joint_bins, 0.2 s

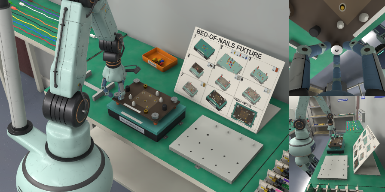R joints -18 13 136 -5 24 -169, 299 105 913, 0 0 -100, -98 -21 0, 32, tips 0 -24 146, 21 12 147, -21 12 146. Torso joints 281. Base. Camera -673 -949 2081, 56 52 -64, 65 -76 -5

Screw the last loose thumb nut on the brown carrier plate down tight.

128 128 128 128 128 128 55 128 129 128 127 128 128 129 128 128 128 128 128 128
